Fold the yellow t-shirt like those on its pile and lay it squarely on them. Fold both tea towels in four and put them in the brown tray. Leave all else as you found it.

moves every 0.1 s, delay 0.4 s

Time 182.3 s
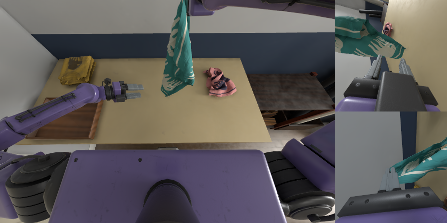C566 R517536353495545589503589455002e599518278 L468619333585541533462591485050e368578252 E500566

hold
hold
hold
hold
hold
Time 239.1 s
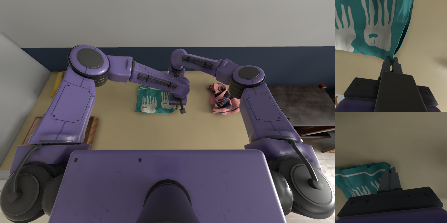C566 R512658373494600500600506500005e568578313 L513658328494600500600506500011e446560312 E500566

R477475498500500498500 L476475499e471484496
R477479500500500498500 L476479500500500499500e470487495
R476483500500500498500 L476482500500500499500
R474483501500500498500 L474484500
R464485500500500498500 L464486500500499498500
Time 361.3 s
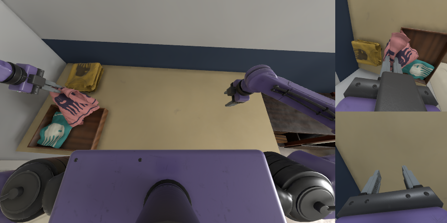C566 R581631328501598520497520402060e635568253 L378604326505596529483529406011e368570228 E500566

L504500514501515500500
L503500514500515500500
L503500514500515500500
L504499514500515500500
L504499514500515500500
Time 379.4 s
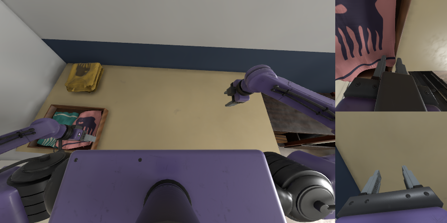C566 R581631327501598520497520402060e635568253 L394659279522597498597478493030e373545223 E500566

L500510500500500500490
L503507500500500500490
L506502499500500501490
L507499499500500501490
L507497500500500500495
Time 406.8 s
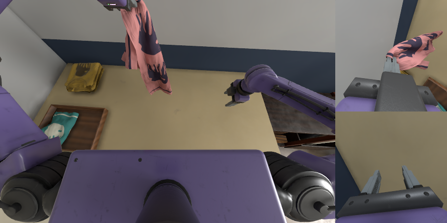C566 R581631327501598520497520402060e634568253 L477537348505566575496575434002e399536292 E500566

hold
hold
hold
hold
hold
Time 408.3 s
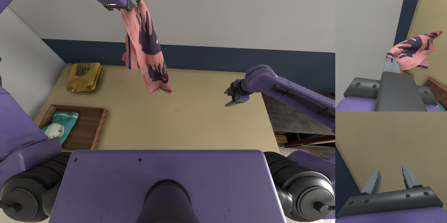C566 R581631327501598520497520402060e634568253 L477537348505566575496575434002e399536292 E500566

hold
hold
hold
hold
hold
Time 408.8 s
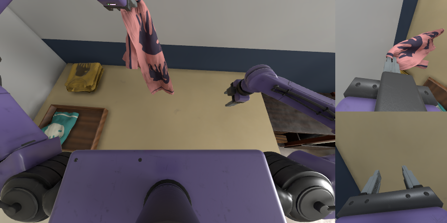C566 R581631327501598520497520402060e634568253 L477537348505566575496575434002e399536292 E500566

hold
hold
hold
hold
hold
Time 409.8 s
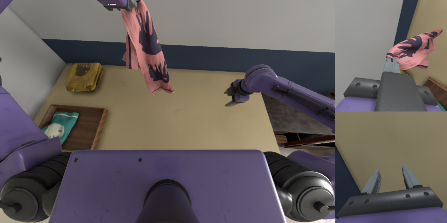C566 R581631327501598520497520402060e634568253 L477537348505566575496575434002e399536292 E500566

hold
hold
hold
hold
L501500500502503503500
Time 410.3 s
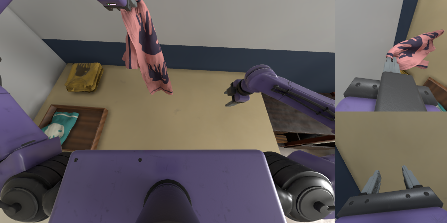C566 R581631327501598520497520402060e634568253 L477537348505566575496575434002e399536292 E500566

L502500500504505505500
L503501501506508508500
L504501501507509510500
L504501501507510511500
L504501501508511512500
L504501501508511512500
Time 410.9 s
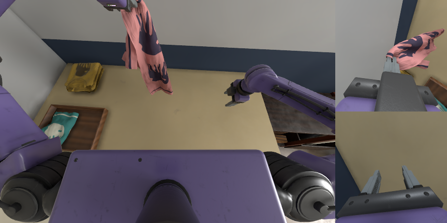C566 R581631327501598520497520402060e634568253 L477537348506565576492576435002e399537292 E500566

L505501501508511512500e499511506
L505501501508511511500
L505501501508511511500
L505501501508511511500
L504501501508510512500
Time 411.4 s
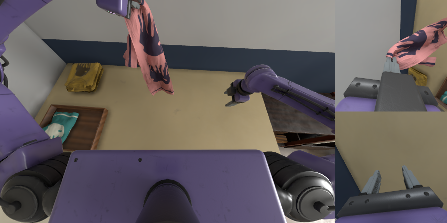C566 R581631327500598520497520402060e634568253 L479538348507557582469579448002e399540293 E500566

L505501501508511512500
L504501501508511512500
L505501501508511511500
L504501502508511511500e497513502
L505501502508511511500e498514503
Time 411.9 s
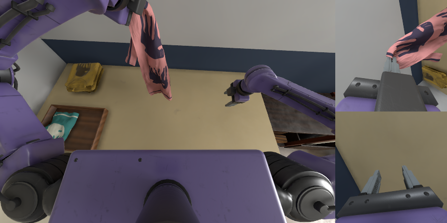C566 R581631327501598520497520402060e634568253 L481539349511550586450578462002e398544295 E500566

L505501501507511511500e497513502
L505501501508510511500e497511501
L504501501508510511500e497510500
L504501501508511512500
L504501501508511512500
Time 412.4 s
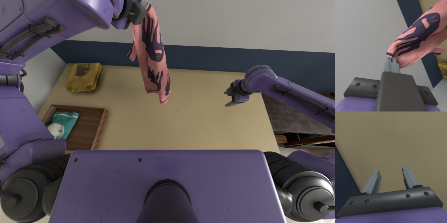C566 R581631327501598520497520402060e634568253 L483539349518542589432571480002e397549296 E500566

L505501501508511512500
L505501501508511511500
L505501501508511511500
L504501501507511511500
L504501501507511511500
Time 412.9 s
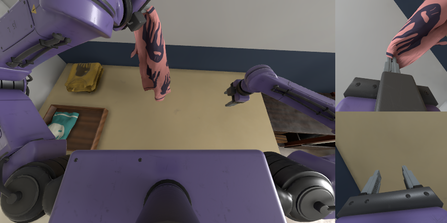C566 R581631328500598520497520402060e634568253 L485539350525535590418557501002e394554295 E500566

L505501501508511511500e496510498
L505501501508511511500e496510498
L505501501508511511500e496510498
L504501501507509510500
L503501501506508508500
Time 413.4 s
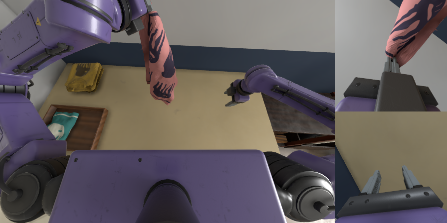C566 R581631327500598520497520402060e634568253 L487540350534530589411541520002e392558294 E500566

L502500500504506506500
L502500500503504505500
L501500500
hold
hold
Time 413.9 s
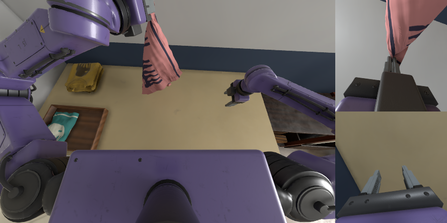C566 R581631327501598520497520402060e634568253 L489541351542527587410526535002e390561293 E500566

hold
hold
hold
hold
hold
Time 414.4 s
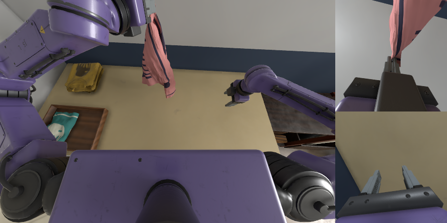C566 R581631327501598520497520402060e634568253 L489541351543527586410521539002e390561293 E500566

hold
hold
hold
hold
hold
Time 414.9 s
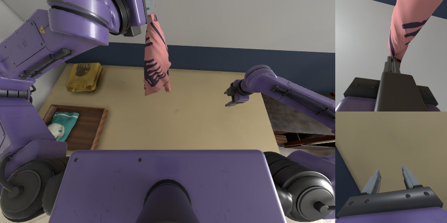C566 R581631327501598520497520402060e634568253 L489541351543527586410521539002e390561293 E500566

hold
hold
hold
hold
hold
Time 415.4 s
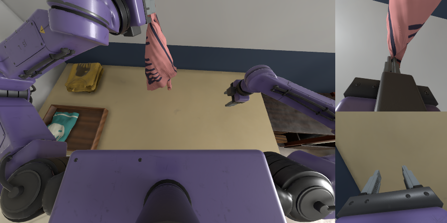C566 R581631327501598520497520402060e634568253 L489541351543527586410521539002e390561293 E500566

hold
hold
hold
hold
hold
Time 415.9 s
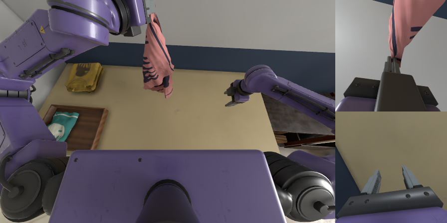C566 R581631327501598520497520402060e634568253 L489541351543527586410521539002e390561293 E500566

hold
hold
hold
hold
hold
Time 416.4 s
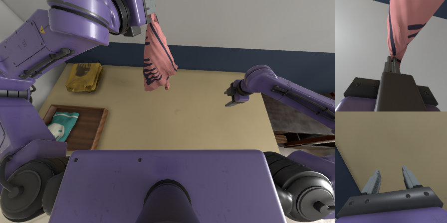C566 R581631327501598520497520402060e634568253 L489541351543527586410521539002e390561293 E500566

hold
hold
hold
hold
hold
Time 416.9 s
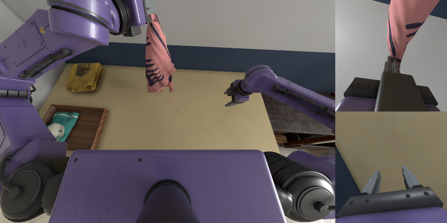C566 R581631327501598520497520402060e634568253 L489541351543527586410521539002e390561293 E500566

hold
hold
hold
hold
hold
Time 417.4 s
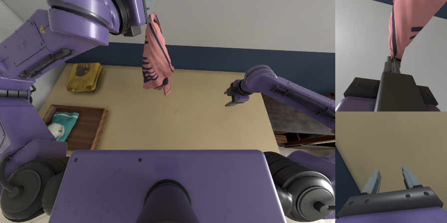C566 R581631327501598520497520402060e634568253 L489541351543527586410521539002e390561293 E500566

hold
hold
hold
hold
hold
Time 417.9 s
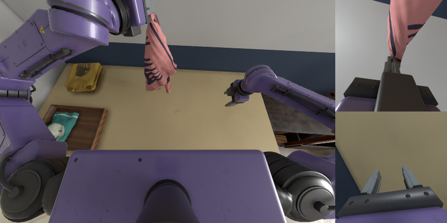C566 R581631327501598520497520402060e634568253 L489541351543527586410521539002e390561293 E500566

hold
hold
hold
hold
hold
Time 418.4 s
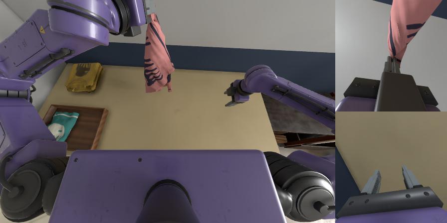C566 R581631327501598520497520402060e634568253 L489541351543527586410521539002e390561293 E500566

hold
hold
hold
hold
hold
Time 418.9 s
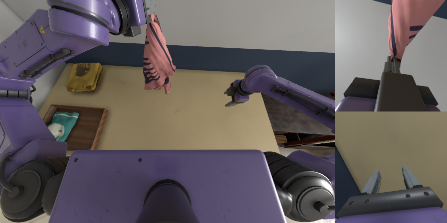C566 R581631327501598520497520402060e634568253 L489541351543527586410521539002e390561293 E500566

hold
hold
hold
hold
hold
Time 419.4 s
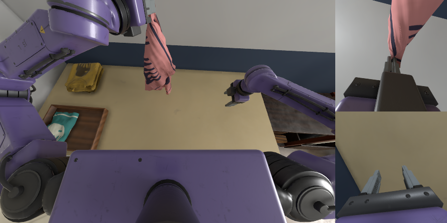C566 R581631327501598520497520402060e634568253 L489541351543527586410521539002e390561293 E500566

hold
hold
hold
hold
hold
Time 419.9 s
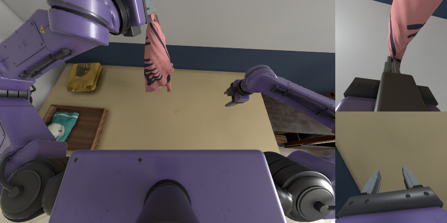C566 R581631327501598520497520402060e634568253 L489541351543527586410521539002e390561293 E500566

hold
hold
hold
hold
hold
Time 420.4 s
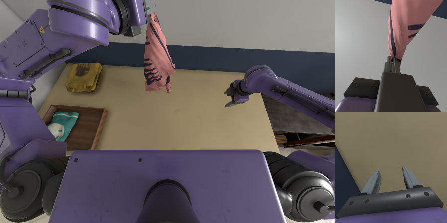C566 R581631327501598520497520402060e634568253 L489541351543527586410521539002e390561293 E500566

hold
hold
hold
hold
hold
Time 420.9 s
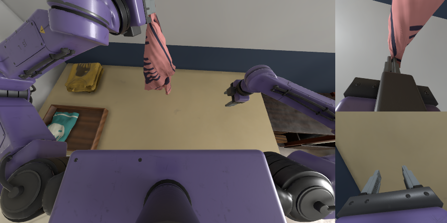C566 R581631327501598520497520402060e634568253 L489541351543527586410521539002e390561293 E500566

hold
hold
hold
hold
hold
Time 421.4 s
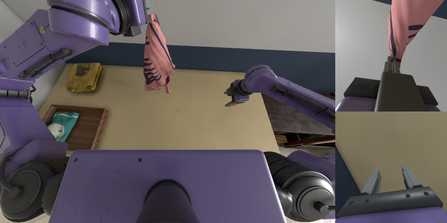C566 R581631327501598520497520402060e634568253 L489541351543527586410521539002e390561293 E500566

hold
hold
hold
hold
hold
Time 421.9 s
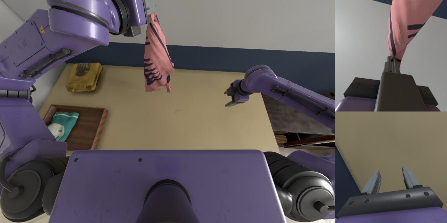C566 R581631327501598520497520402060e634568253 L489541351543527586410521539002e390561293 E500566

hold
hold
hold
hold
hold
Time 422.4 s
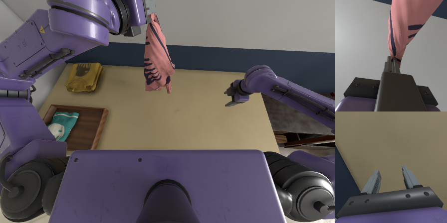C566 R581631327501598520497520402060e634568253 L489541351543527586410521539002e390561293 E500566

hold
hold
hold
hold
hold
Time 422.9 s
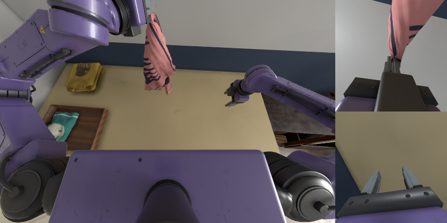C566 R581631327501598520497520402060e634568253 L489541351543527586410521539002e390561293 E500566

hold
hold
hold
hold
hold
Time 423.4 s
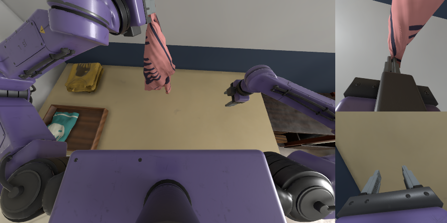C566 R581631327501598520497520402060e634568253 L489541351543527586410521539002e390561293 E500566

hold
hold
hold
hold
R497497502500500504500
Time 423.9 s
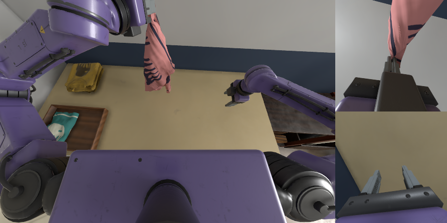C566 R581631327501598520497520402060e634568253 L489541351543527586410521539002e390561293 E500566

R493494503501500508500
R488489505501500514500
R485487506501500517503
R484486507501500519500
R483486507501500520500
R483486507501501520500
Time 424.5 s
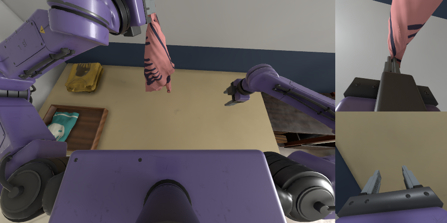C566 R580630328495598520496520402060e635568252 L489541351543527586410521539002e390561293 E500566

R483485508501501520500
R482485508501501520500
R482485508501500520500
R483485507501500520500
R483485507501500520503
